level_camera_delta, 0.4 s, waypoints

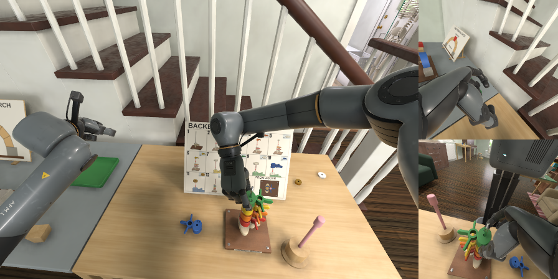R 109 463 298, 39 92 -5, -25 6 -97, 24, tips 17 18 123, 26 72 125, 6 45 63, -14 43 57. L -326 339 465, 43 64 64, 88 -11 -47, 26, tips 17 -17 108, 27 -76 110, 6 -44 75, -13 -41 66. Base. Head 3 39. Camera 1423, 0 63 77, 100 0 0

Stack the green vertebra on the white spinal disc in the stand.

R500500500500500500505t500497500i500503500m500500500r500500500 L500500500500500500501t500500500i500500500m500500500r500500500 B500500500
